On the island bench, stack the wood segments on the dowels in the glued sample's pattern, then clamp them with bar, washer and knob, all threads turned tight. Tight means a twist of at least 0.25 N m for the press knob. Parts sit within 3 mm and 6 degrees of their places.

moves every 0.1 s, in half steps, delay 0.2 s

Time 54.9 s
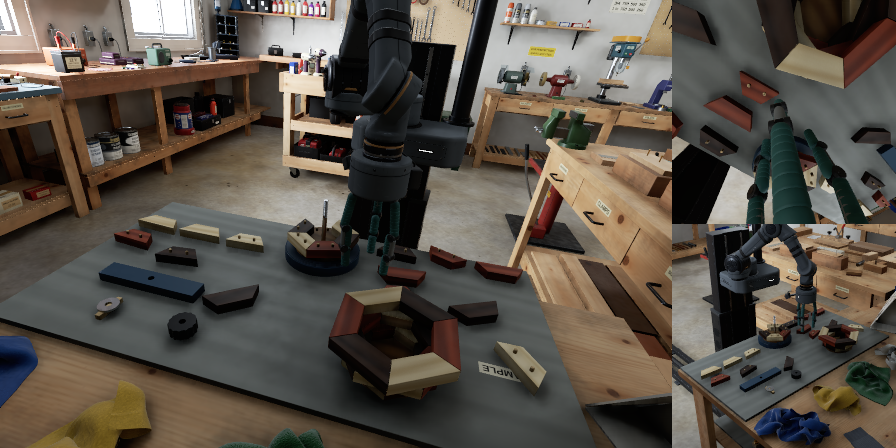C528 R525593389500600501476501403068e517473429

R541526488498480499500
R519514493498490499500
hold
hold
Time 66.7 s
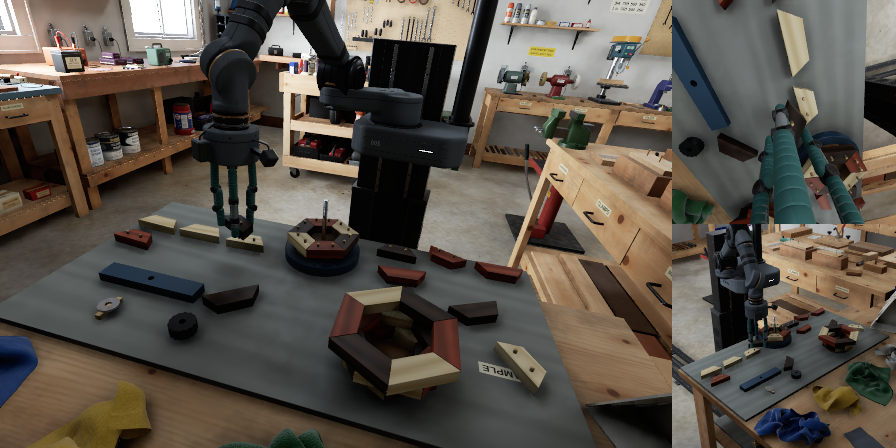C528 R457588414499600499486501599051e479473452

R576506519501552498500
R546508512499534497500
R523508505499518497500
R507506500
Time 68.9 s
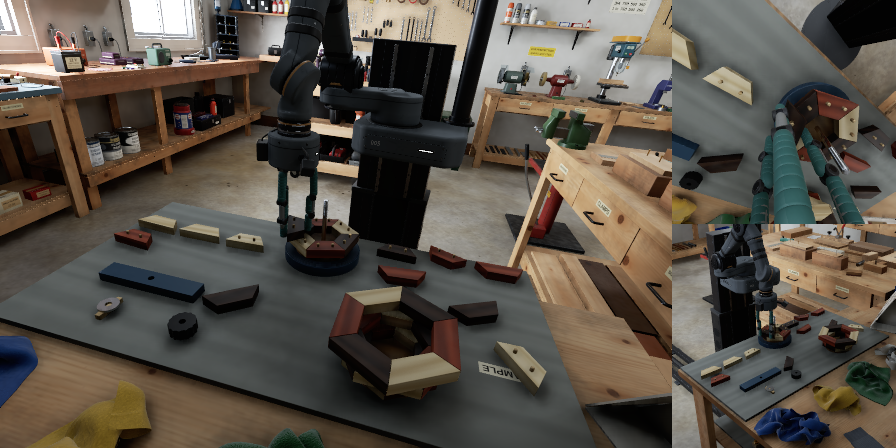C528 R483592420500600500543500590051e492470453

hold
hold
R500506500
R500502500500500500510
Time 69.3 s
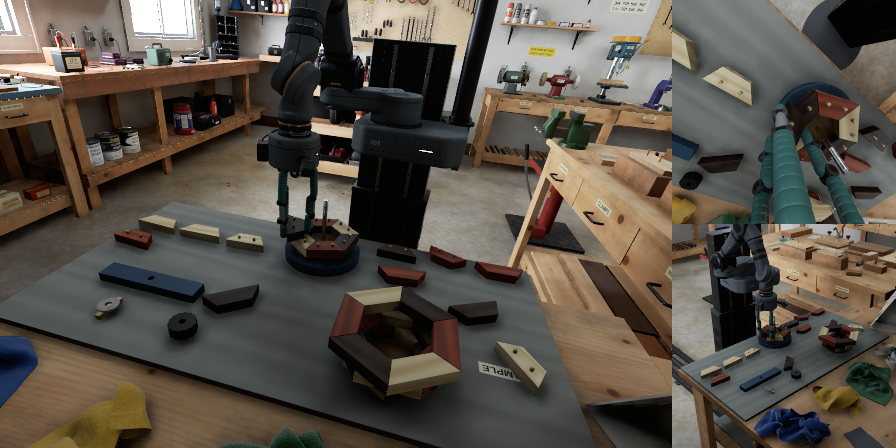C528 R483592420500600500543500590051e492470453

R498502499500500500509
hold
R500498500
hold
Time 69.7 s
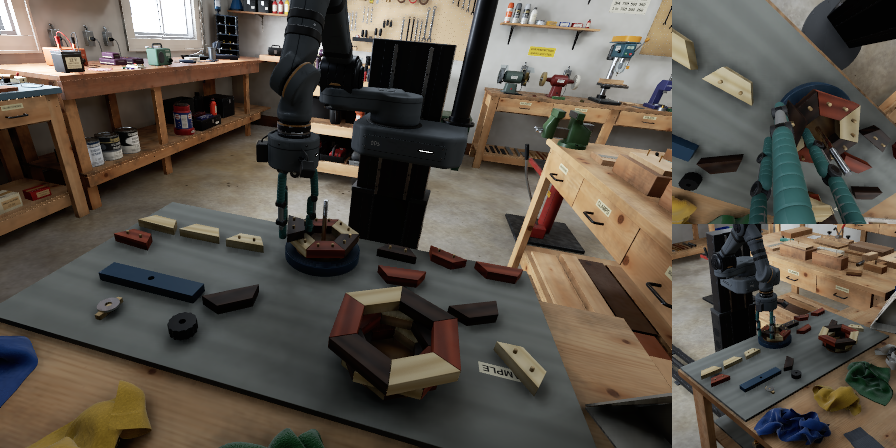C528 R483593420500600500543500590060e492470453

hold
hold
R500494500500500500507
R498486499
R496468495500502500500
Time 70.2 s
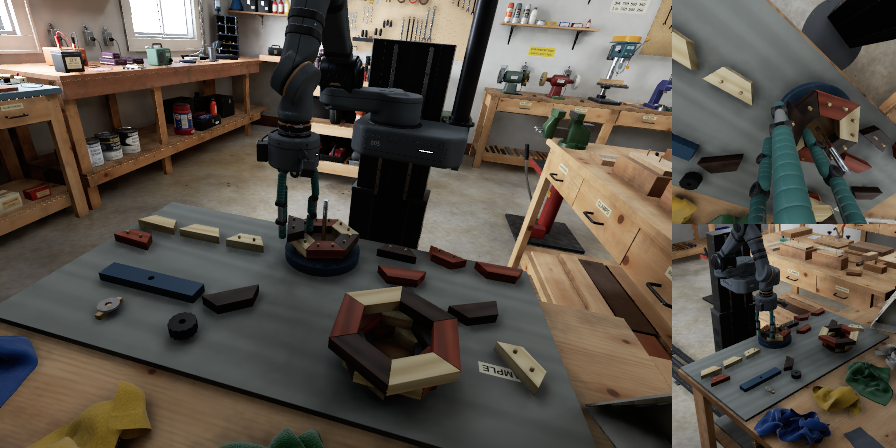C528 R483592420500600500543500590061e492469453

R487454487500506500500
R462454481500514500500
R433462479500522500500
R402478484500530500500
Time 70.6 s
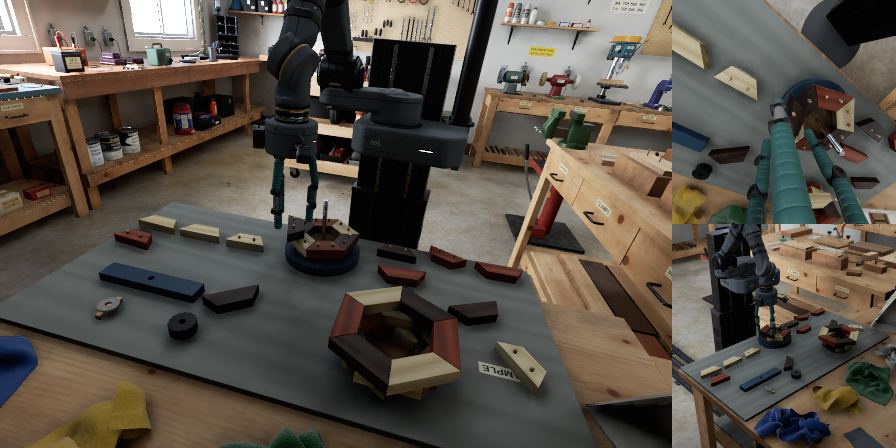C528 R481584418500600500546500589068e493466456

R383492491500536500500
R373500499500538500500
R373504503499538502500
R373512508501538503500
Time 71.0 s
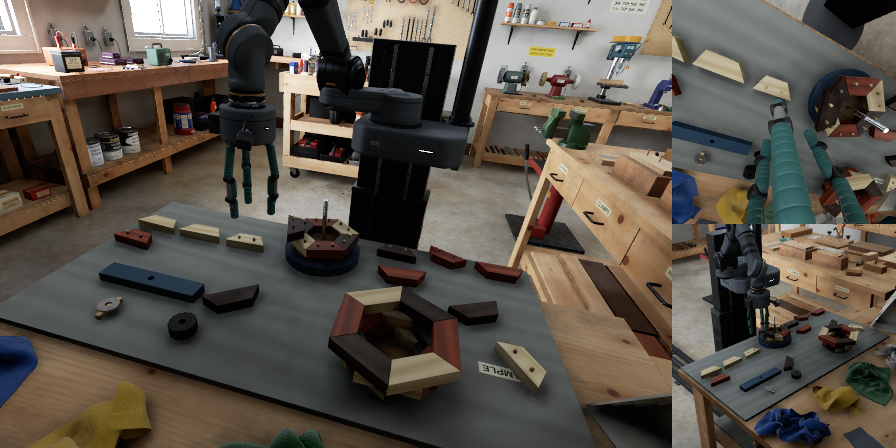C528 R459580415501600500566500575068e483468456

R373522508501538503500
R372538510499540502500
R373552511499538502500e423582495
R372560512499538502500
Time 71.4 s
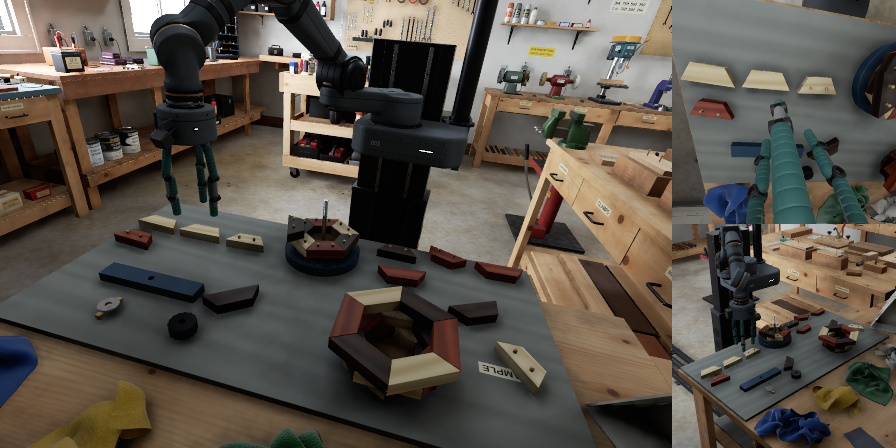C528 R431584417501600500585499553068e468477454

R377560513498536503500
R396554508500530504500
R419542506500524504500
R450526502500516504500
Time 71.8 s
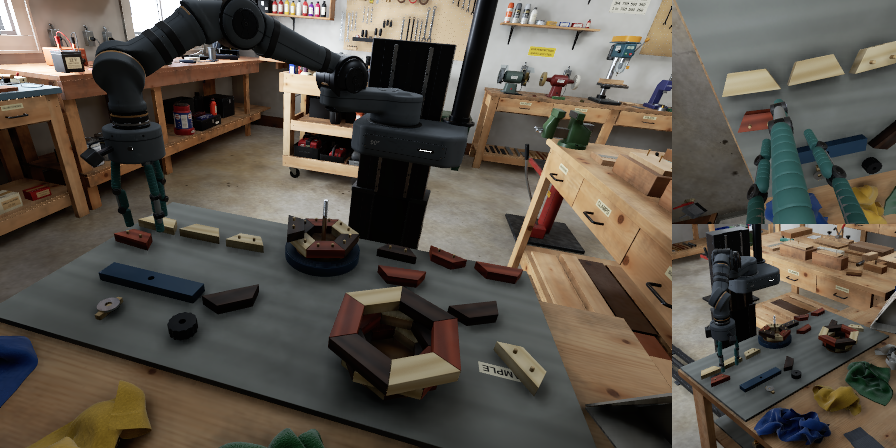C528 R404596420502600500596498527068e451498452

R474512500
R489504498
R496502500499500502500
R499500497
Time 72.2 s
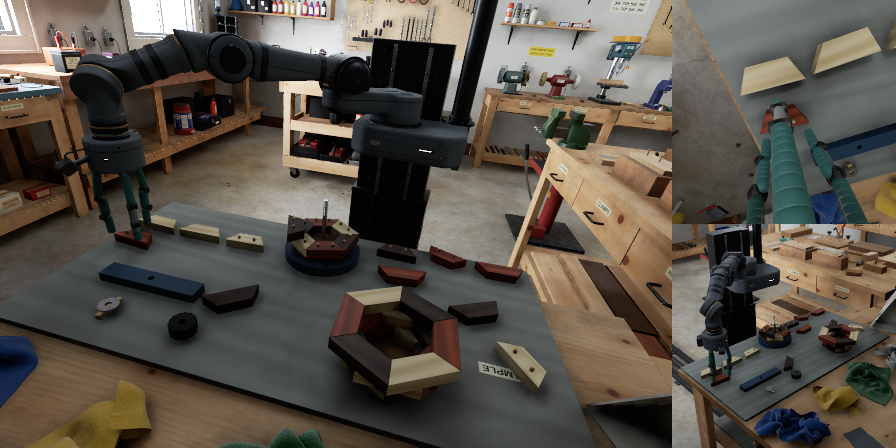C528 R395601421500600500598500518068e445513450

hold
hold
hold
R500508500
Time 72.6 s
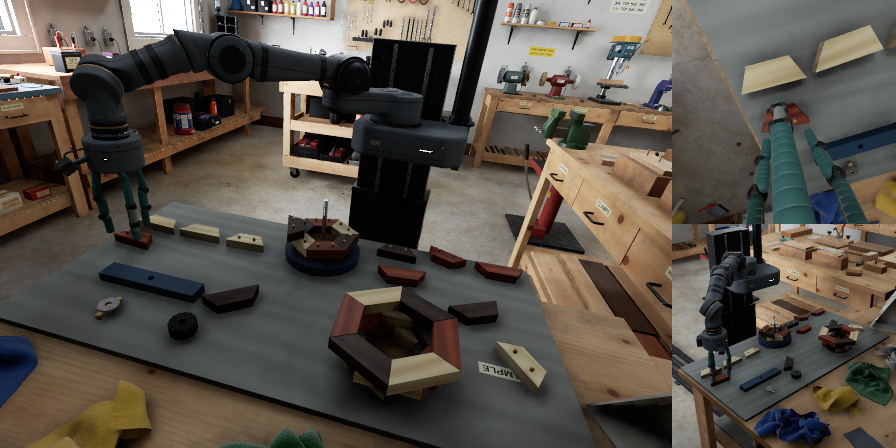C528 R395601421500600499598500518068e445514450

R498514499
R498522499
R500526500502500501475
R500524500
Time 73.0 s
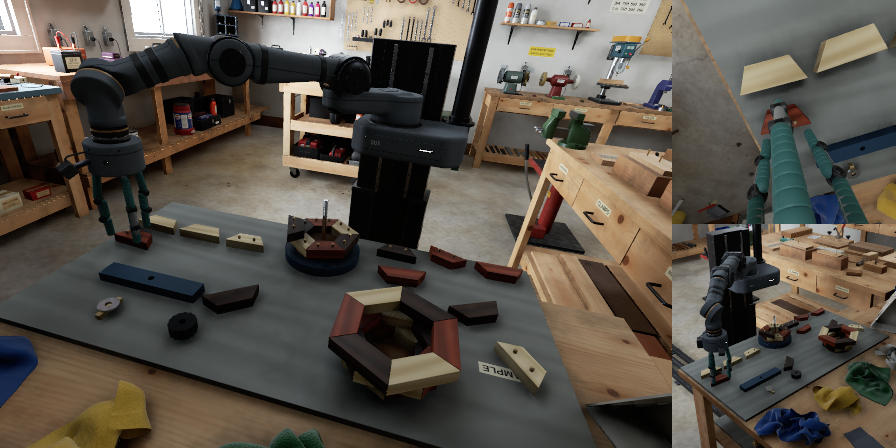C528 R395603421500600499598500518068e445515450

R498516499
R500508500
hold
hold
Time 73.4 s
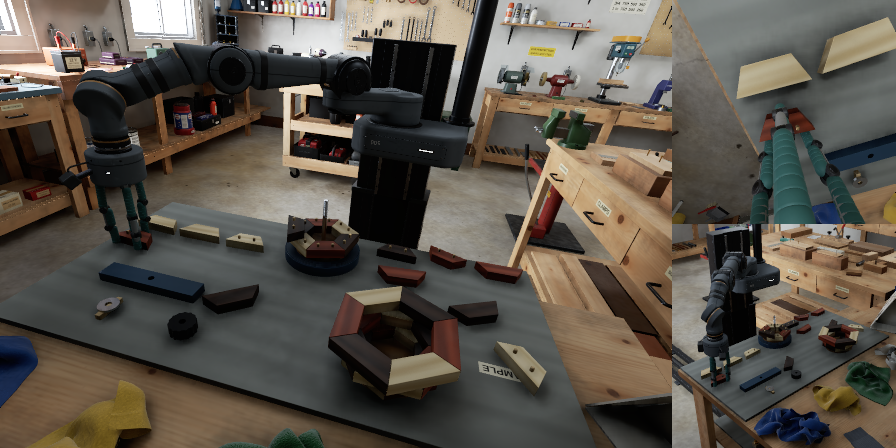C528 R395607421500600500598500517053e445519449

R502498501500496500500
R508490503500490500500
R523466505500472500500
R540442508500454500500
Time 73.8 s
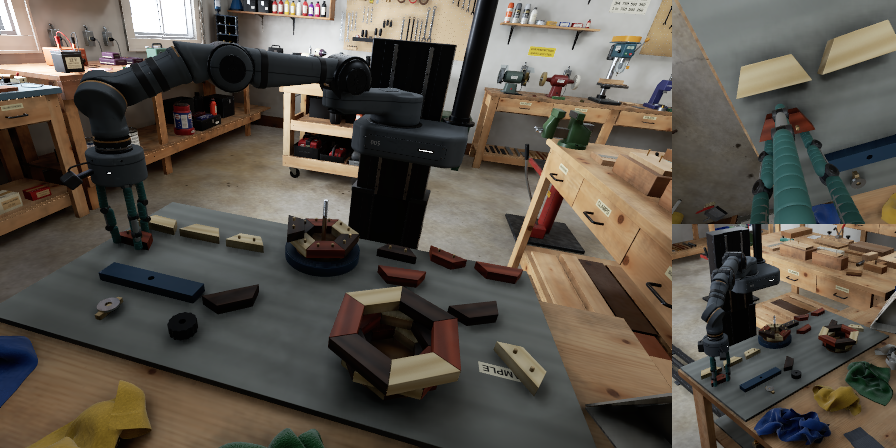C528 R395607421500600500598500520051e445518449

R555424513499436497500e529398530
R567418518499422497500e537400535
R571428518502414497500e545412530
R574446518502414497500e542430526
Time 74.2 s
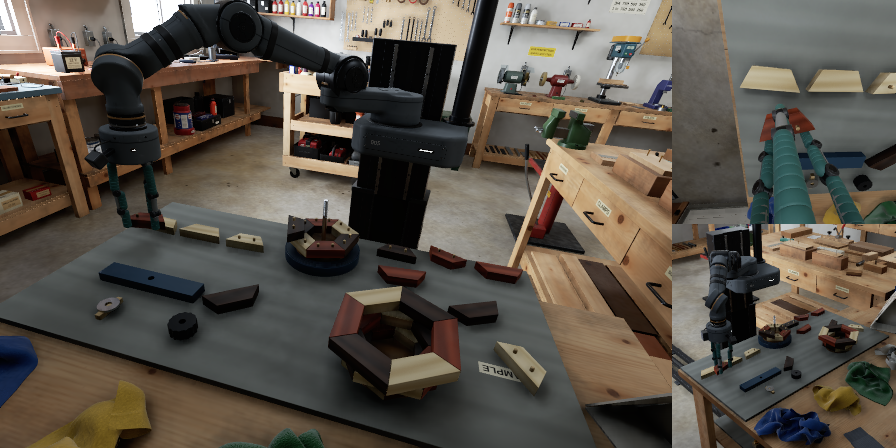C528 R404594423499600499583501556051e449499453

R573468515502414497500e541446525
R572488517502412497500
R570498516502412497500
R569500514501414498500
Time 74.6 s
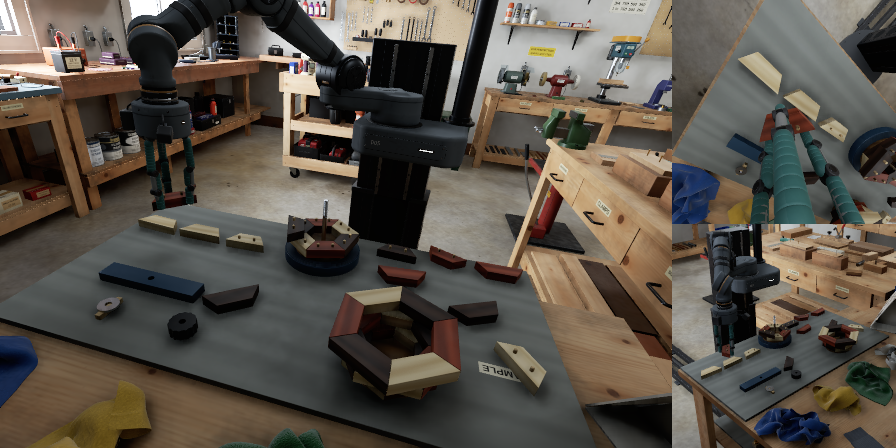C528 R420583426499600500531501595051e459482460

R570500516501416498500
R570500516501416498500
R569500514501414498500
R569500514501414498500
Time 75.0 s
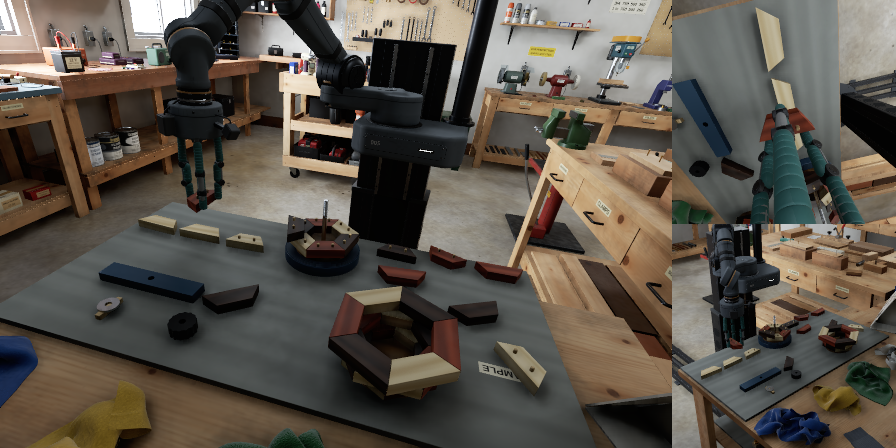C528 R435583430499600500467500594051e468474464

R569500514502414497500
R571500514502414497500e535486515
R571500514501414498500
R569500514499414497500
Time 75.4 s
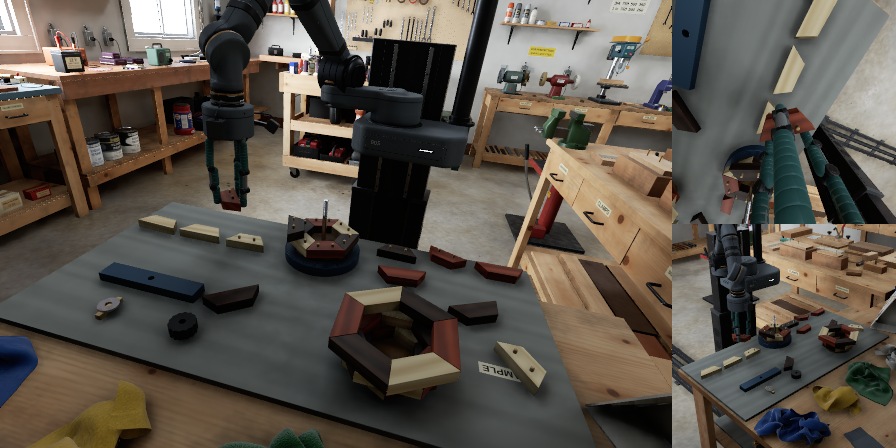C528 R450583433500600500416500554051e476469467

R568500512499414497500
R569500510501414498500
R571500511501414498500
R571500511501416498500
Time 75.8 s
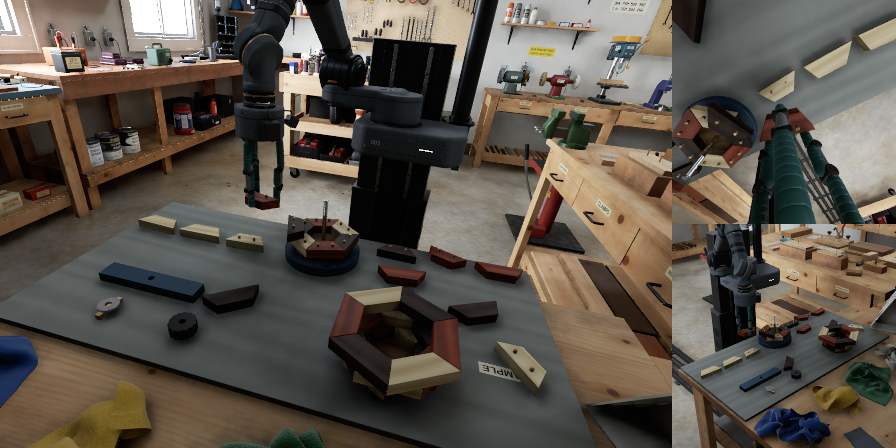C528 R466583436500600500400500491051e484465470

R569500510499416497500
R567502506499418497500
R557512503500428500500
R545522500500444500500
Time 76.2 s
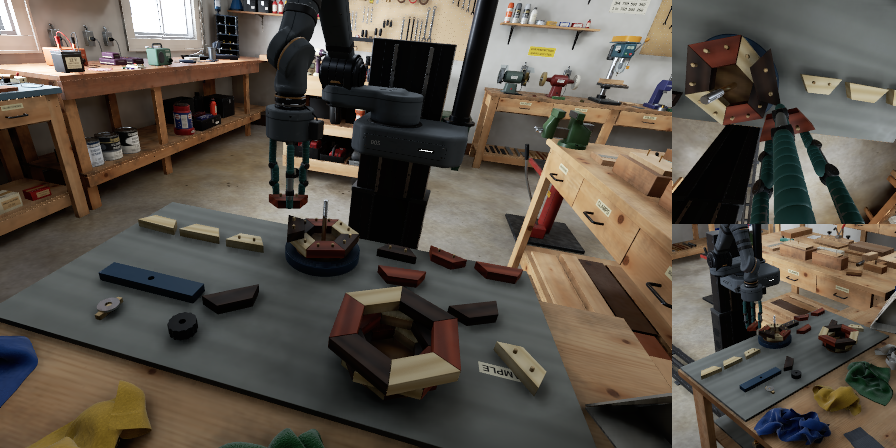C528 R481583438501600500426500432051e492462471

R528520496501466498500e508510486
R512514496501484498500e503510492
R504506498498494499500
hold
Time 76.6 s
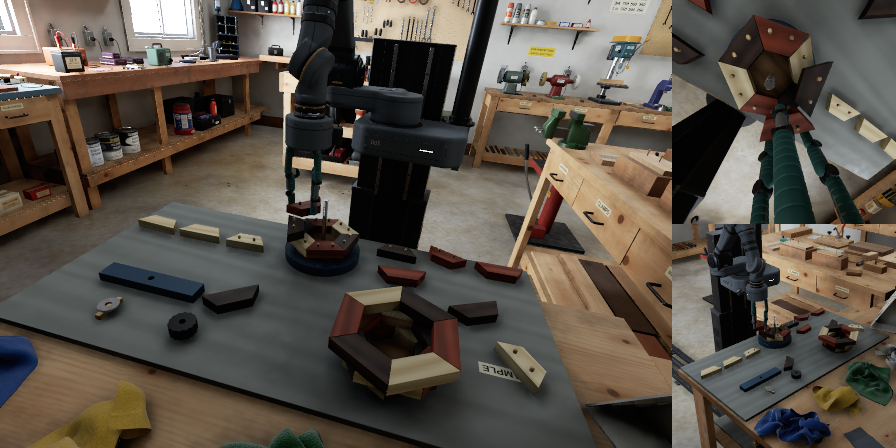C528 R490587437501600500455501411051e497462468

hold
hold
hold
R501502498
R503504495502500501500
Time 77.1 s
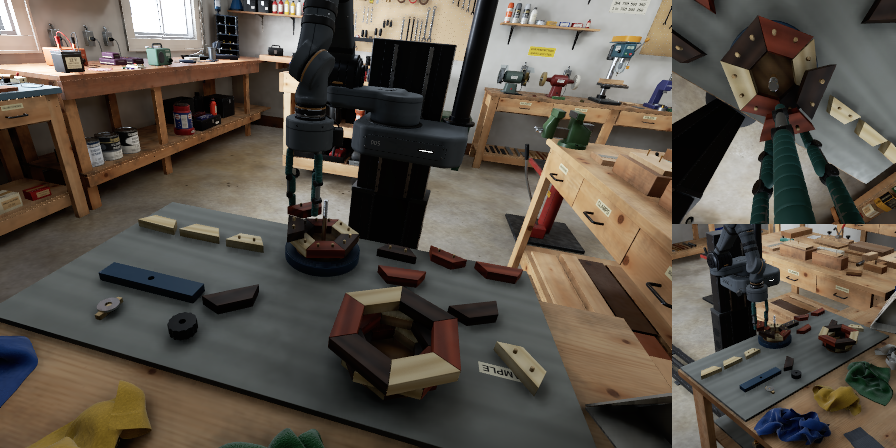C528 R490588437501600500457500410051e497463468

R504506493
R504506493
R502508497
R503508499
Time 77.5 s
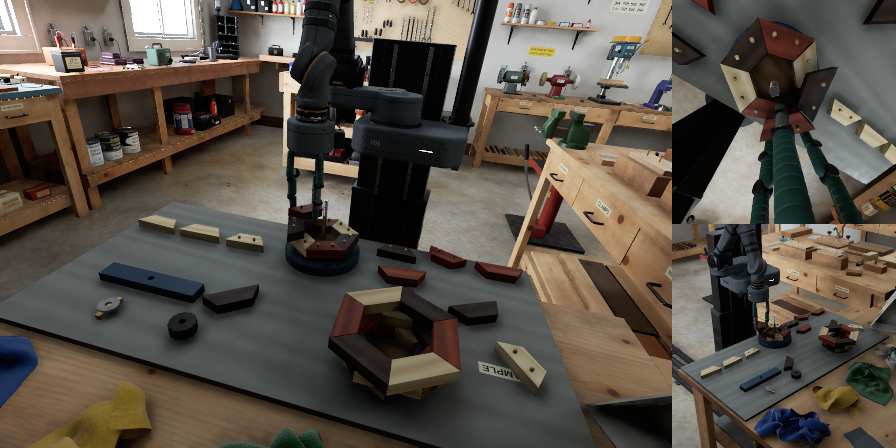C528 R491589436501600501456501410051e497464466

R502510501
R500514500
R498516499
R500518500
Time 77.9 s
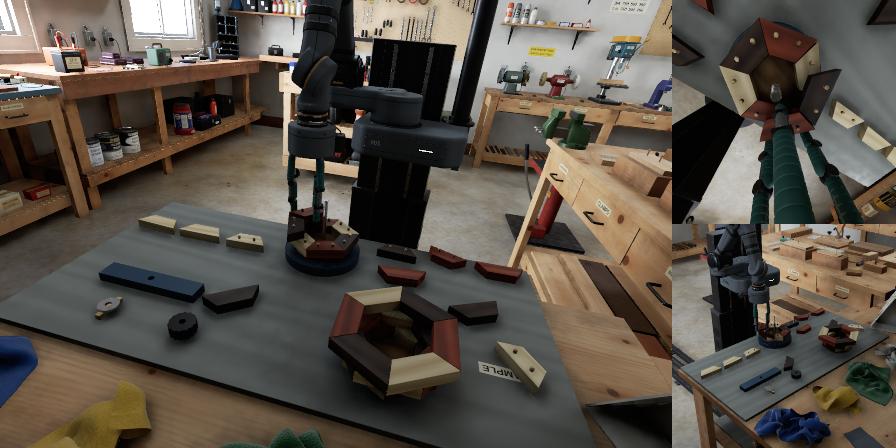C528 R491591436501600500457500410051e497465465

R500516500
hold
R500510500502500501500
hold
hold
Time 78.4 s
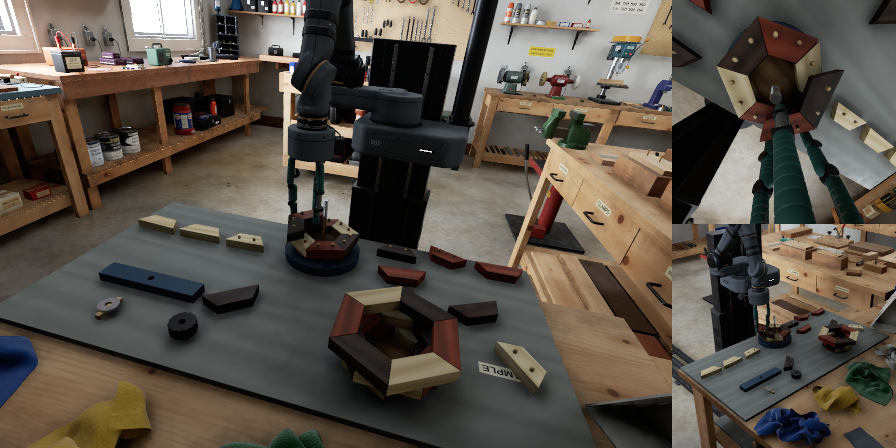C528 R491592436501600500456500410051e497466463

R499506502
R499502502502500501510
R499502502502500501509
hold
hold
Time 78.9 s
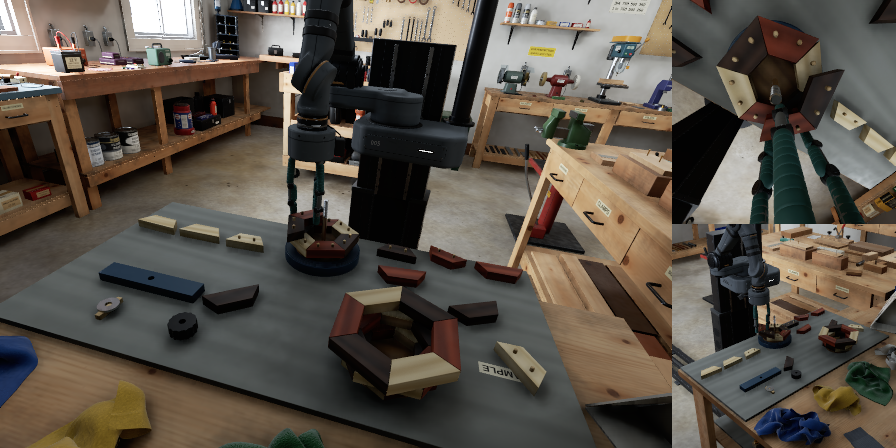C528 R491592436500600500456501410056e497466463

hold
hold
R500494500500500500507
R500484500
R497466498
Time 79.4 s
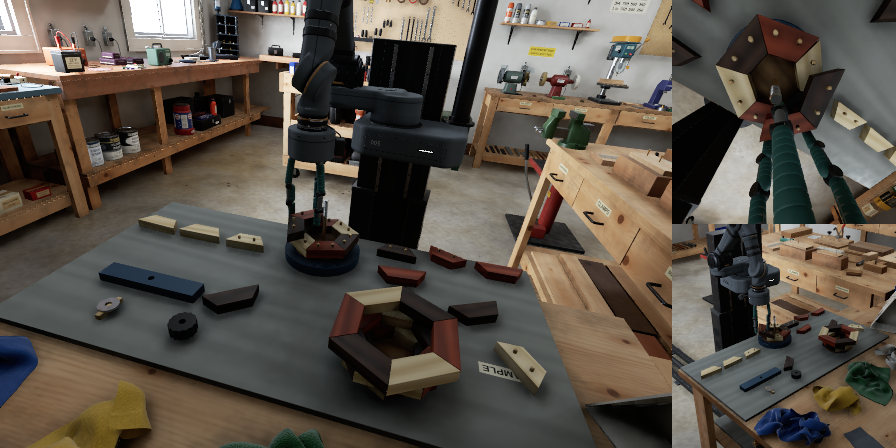C528 R491593436500600501456501410061e497466463

R489454495500498500500
R473454490500494500500
R455462486500490500500
R436480479500486500500
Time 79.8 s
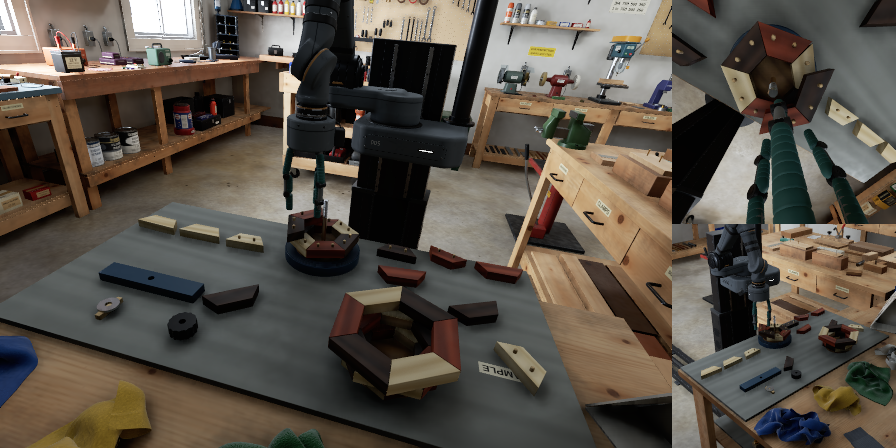C528 R490586436500600500457500410068e497462467

R421496472500484500500
R413510469500482500500
R410520470499482502500
R423534473499484502500
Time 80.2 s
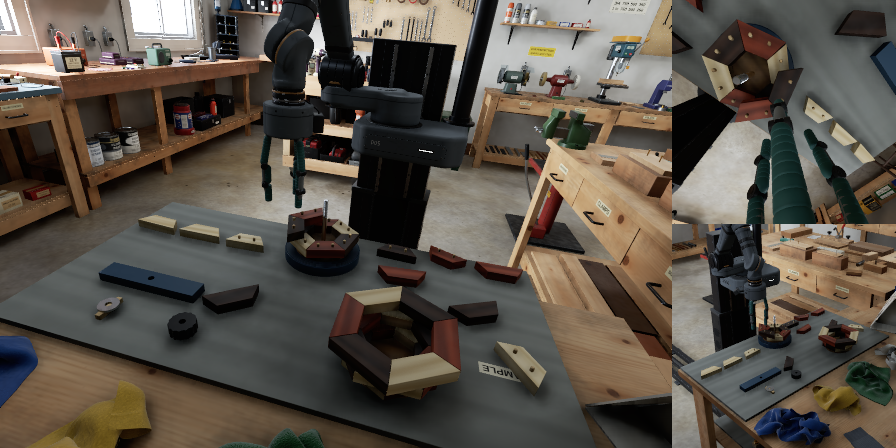C528 R477580431501600500466500406068e491462468

R438550478499486502500
R459560486
R478562491498496503500
R492552495e488538485
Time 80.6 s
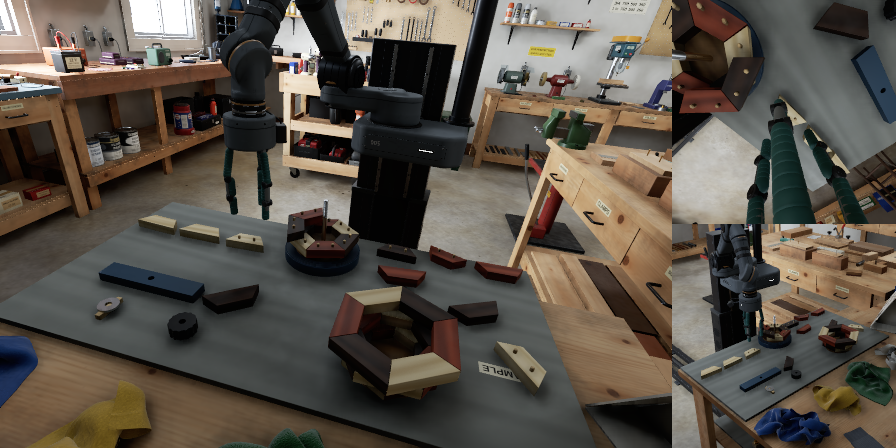C528 R460588425502600500478501402068e480470460

R498540499
R499524502
R500512500500500500500
hold
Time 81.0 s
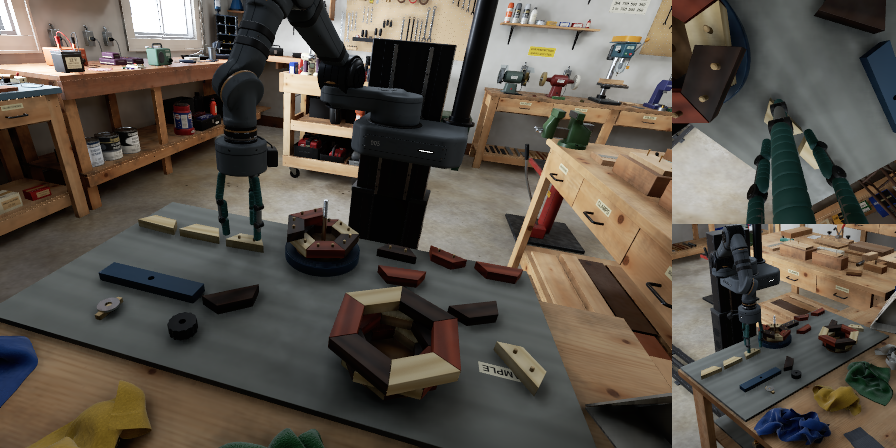C528 R457599424501600500480500402068e476479456

hold
hold
R500506500
R500514500
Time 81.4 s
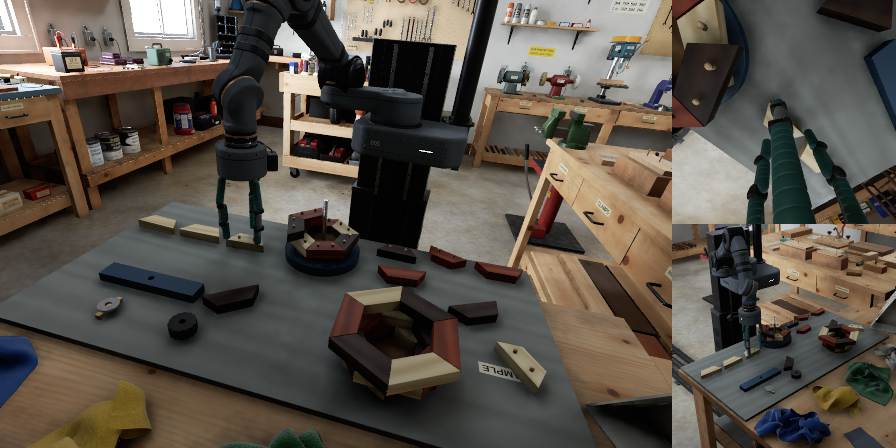C528 R457601424501600500480500402068e475479455

R498522499
R500526500502500501475
R500524500
R500518500
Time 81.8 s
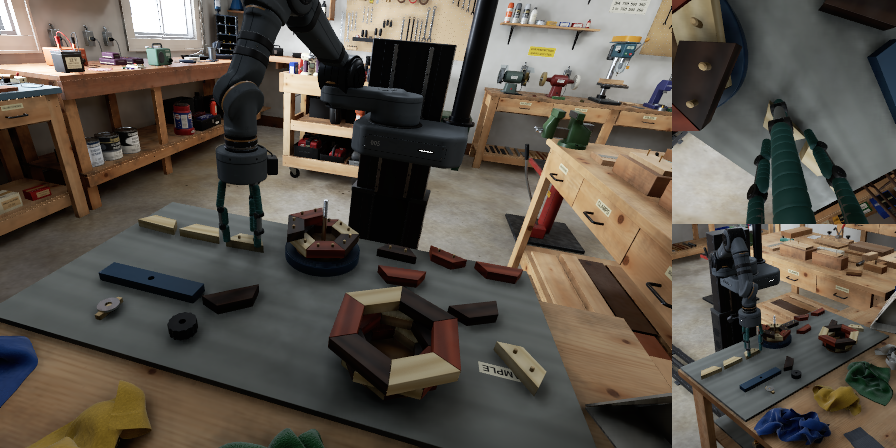C528 R457604424501600500480500402068e475481454

hold
R500502500
hold
hold
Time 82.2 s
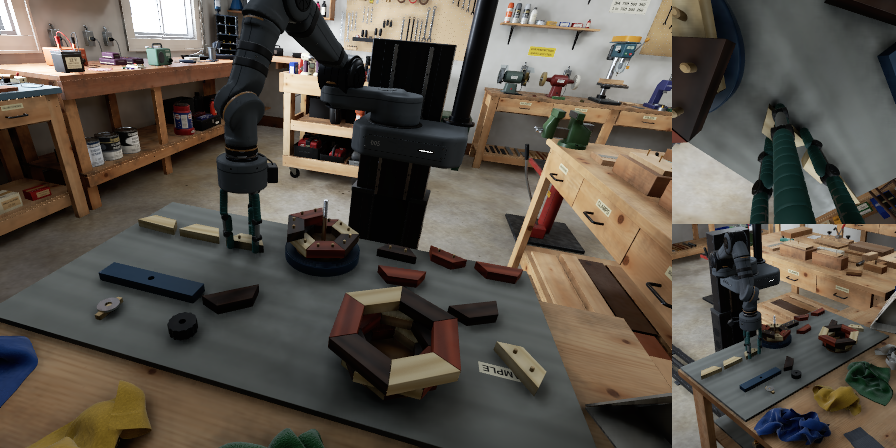C528 R457607424500600501480501402052e474484452

R501496494
R504488486
R513470464500504500500
R524452442500508500500
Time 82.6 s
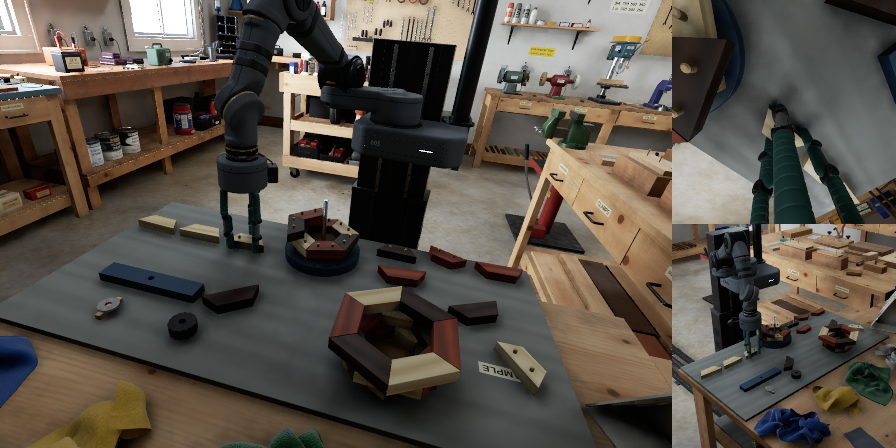C528 R457607424500600501480501402051e474484452

R538436416500512500500
R551428400500514500500
R565436399500514500500
R580452413500514500500
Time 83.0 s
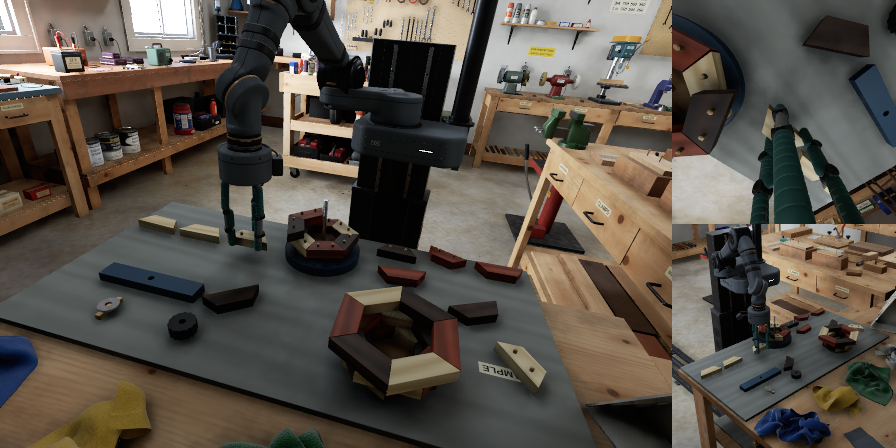C528 R462597412500600500474500403051e480479448

R594472459500516500500
R600490506500514500500
R582500539498512499500
R553504552499510497500
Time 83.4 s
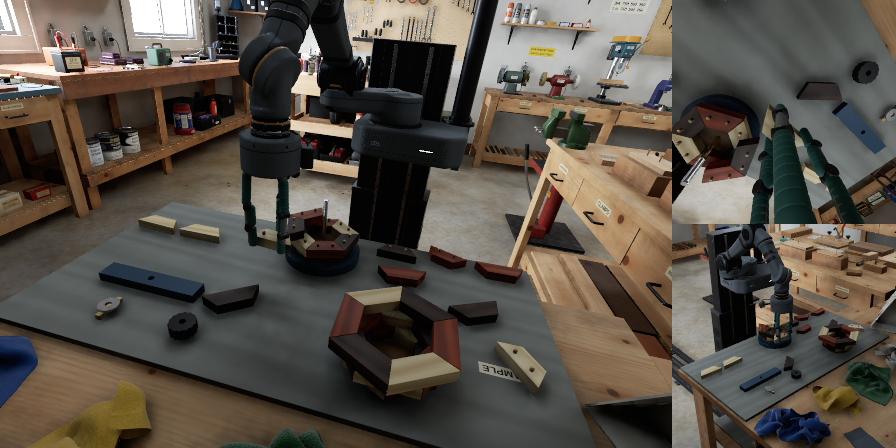C528 R479586395500600501463501407051e491475439

R528508539502506497500e510496522
R512510519
R504508505
hold
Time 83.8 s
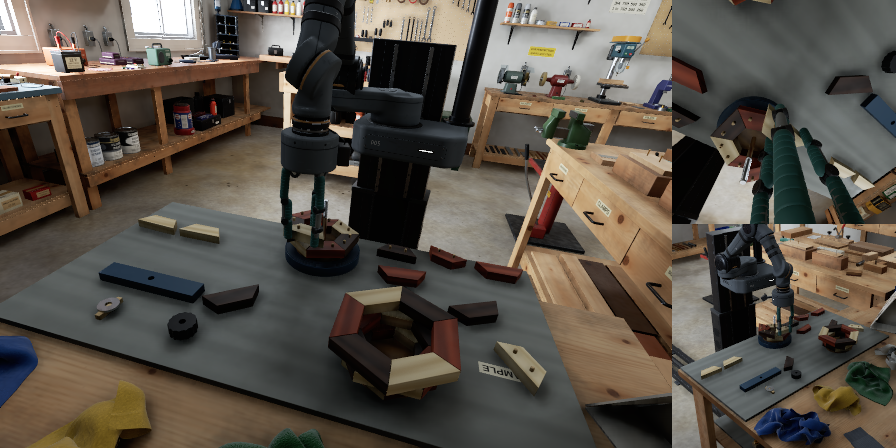C528 R492587403500600500457500410051e498471445

hold
hold
hold
R500500500
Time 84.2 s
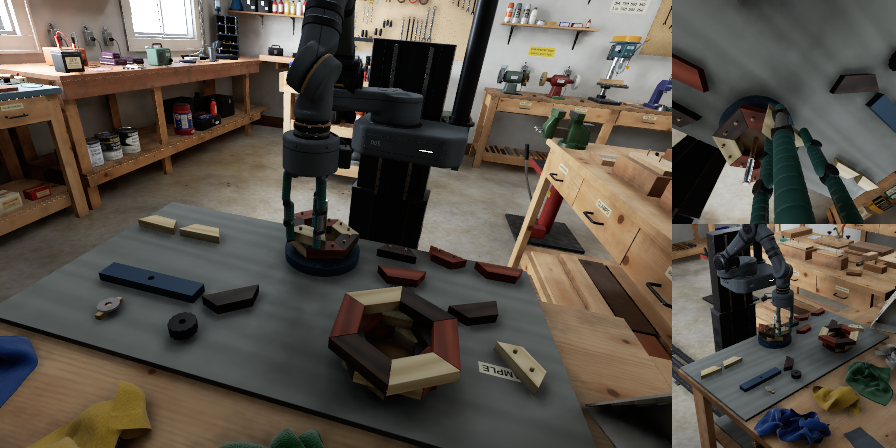C528 R493588404500600501457501410051e498472445

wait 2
R502500504
R503502507
R503506507
R503508507
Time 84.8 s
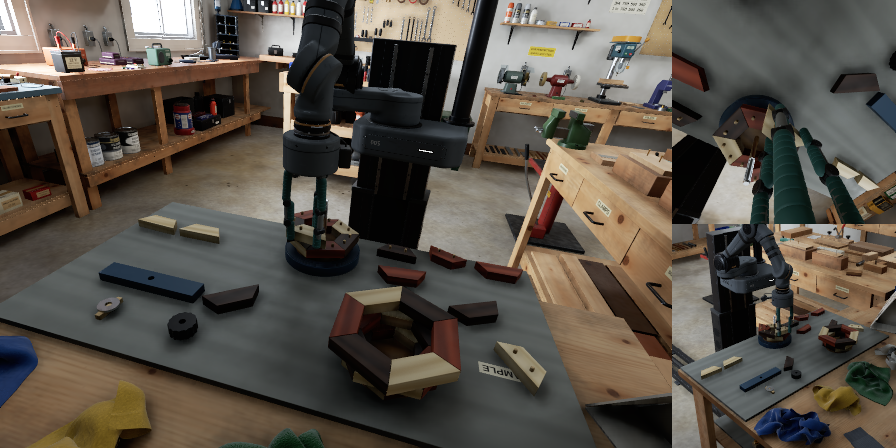C528 R493588404500600501457501410051e498472445

R502510504
R502510501
R500510500
R500512500
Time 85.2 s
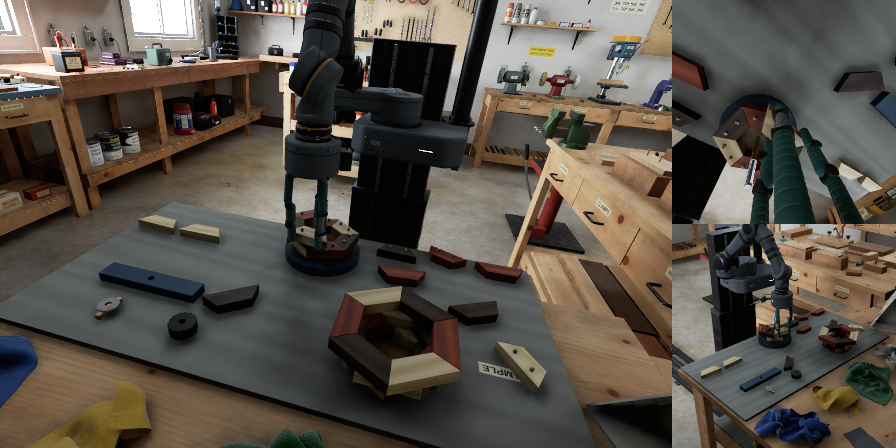C528 R493590405500600501457501410051e498472445

R499518502
R499524502
hold
hold
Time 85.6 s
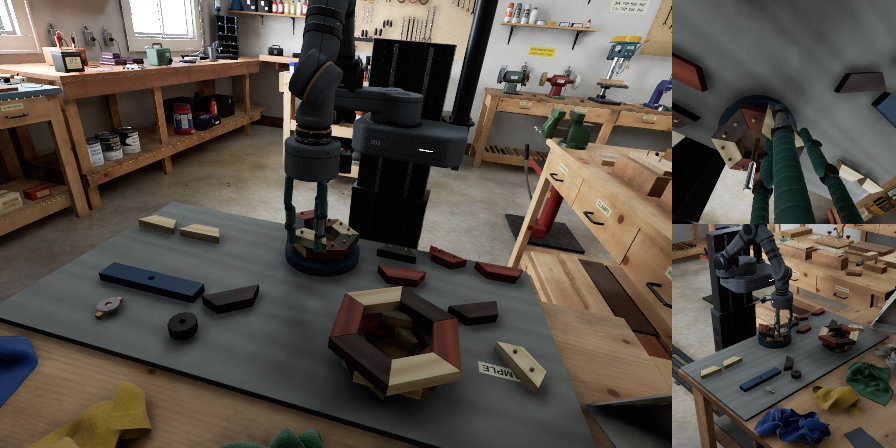C528 R493592405500600501457501410051e498473444

R500506500
R500502500500500500510
hold
hold
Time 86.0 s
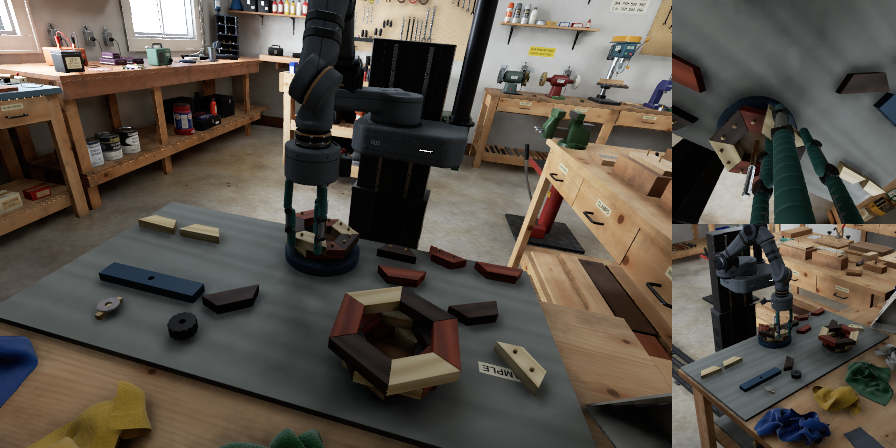C528 R493593405500600501457501410052e498474443

hold
hold
hold
R498492499500500500506
R501484498500502500500
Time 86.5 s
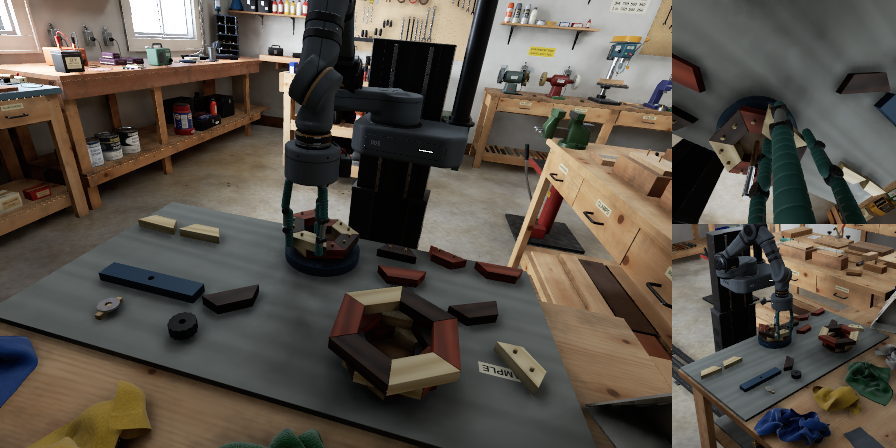C528 R493593405500600501457501410062e498474443

R510470495500504500500
R524462489502506501500
R549468474500512500500
R574482461500518500500
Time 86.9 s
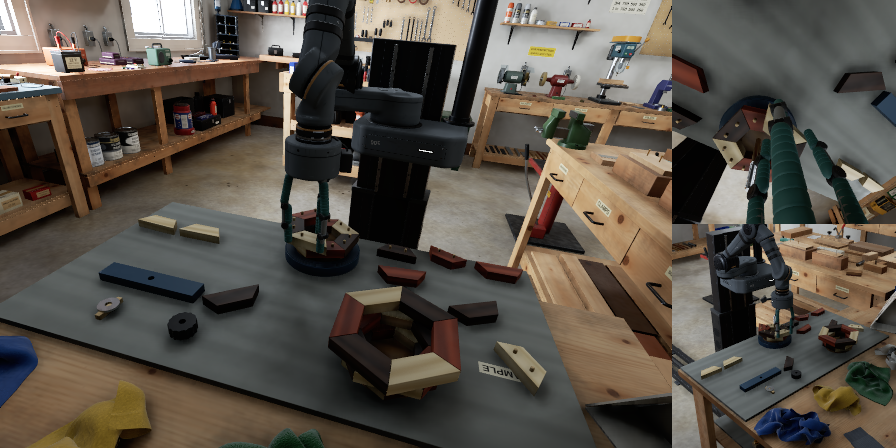C528 R494589405501600501455501411068e499472445

R594492450500524500500
R606498443500526500500
R611500439500528500500
R612500438500528500500e563524455
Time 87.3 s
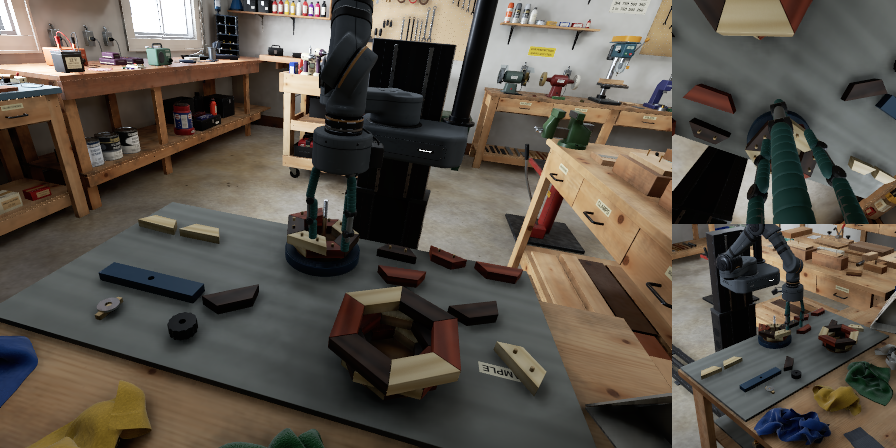C528 R509584397500600501444501417068e508470441

R610502437500528500500
R610502437498528499500
R609504434498530499500
R607508430498530499500
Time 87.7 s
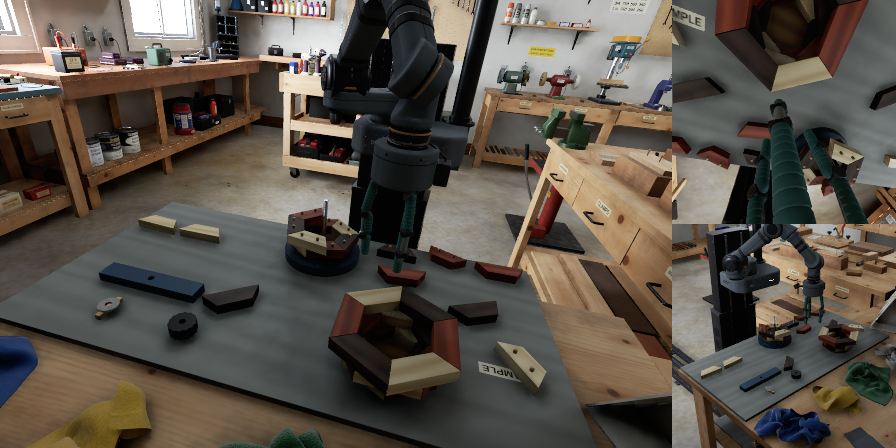C528 R533584384500600501428501431068e522475429

R605520426498528499500
R601534424498528499500
R598548422497528501500
R592554421496526500500
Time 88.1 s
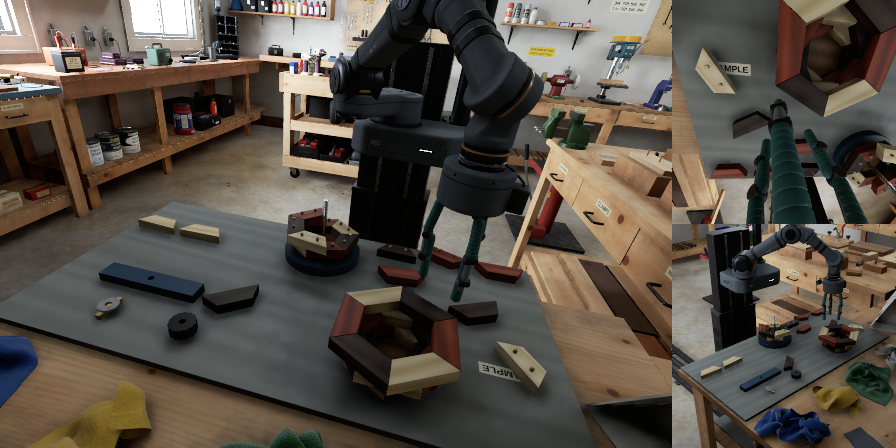C528 R557586369500600502414501449068e538484416

R575550429497522498500
R551540440497518498500
R528526459496510500500
R511512479496504500500
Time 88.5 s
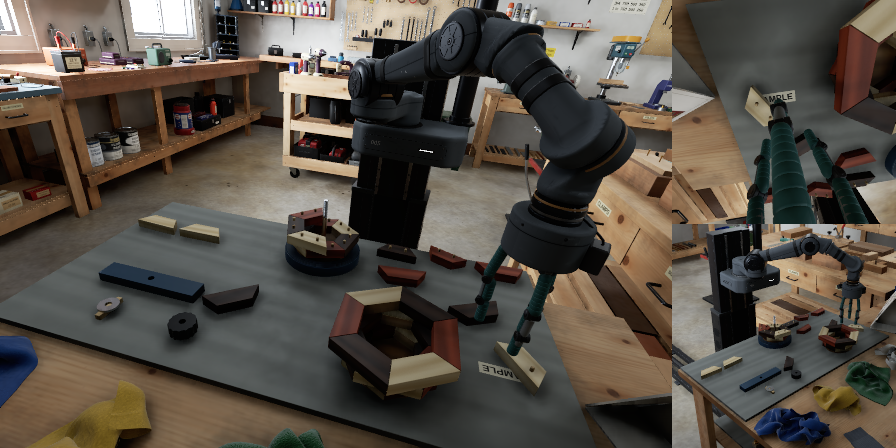C528 R577597353500600502406501467068e554500401

R503504492
R499500497
hold
hold
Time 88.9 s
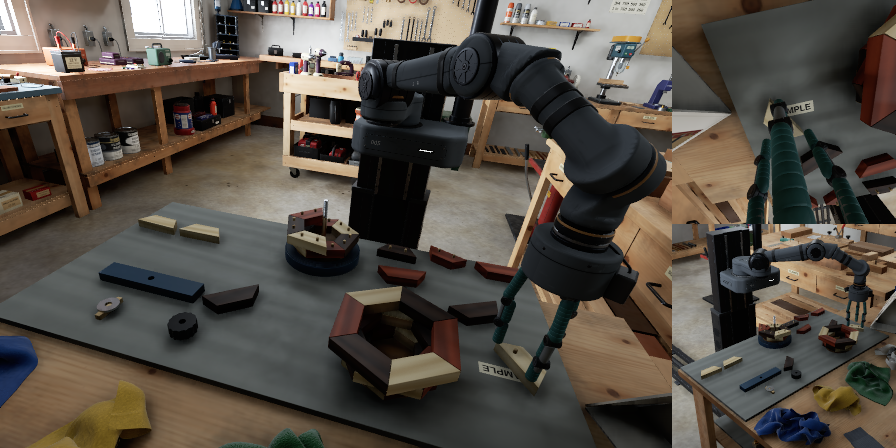C528 R581601347500600500404500472068e559506398

hold
R498506499
R498514499
R501522498
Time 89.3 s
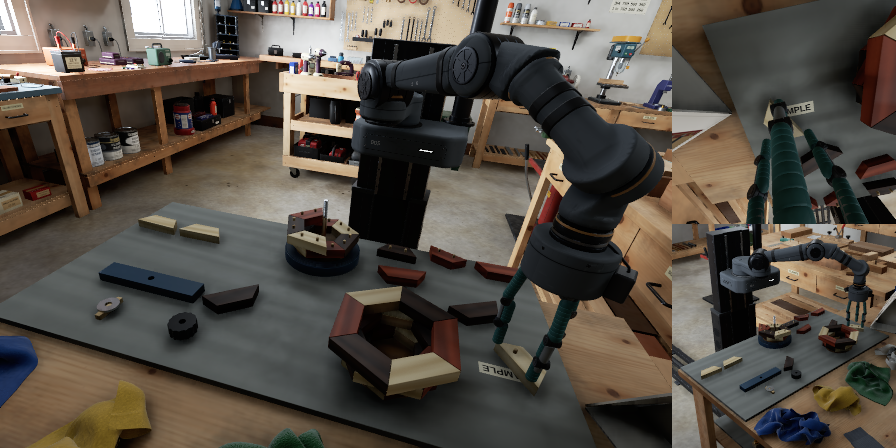C528 R581601347500600500404500472068e559506398

R501528498500500500475
R500524500
R498516499
R498508499
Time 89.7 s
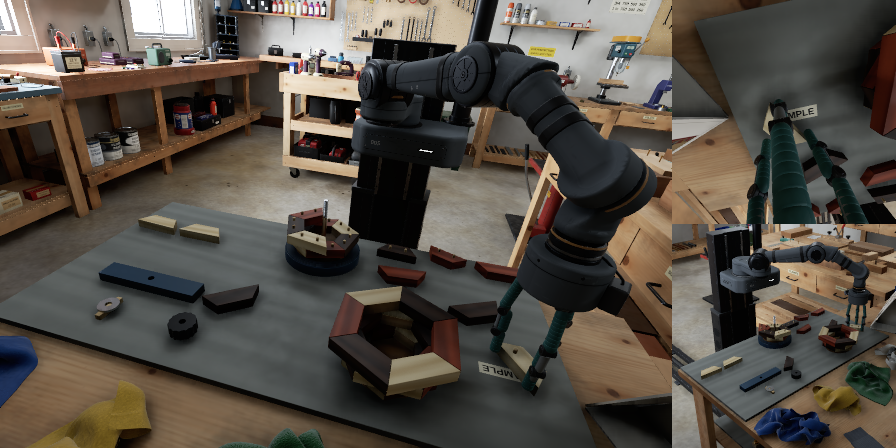C528 R581606347500600500404500472065e559509397

R500502500500500500500
R500502500
hold
hold
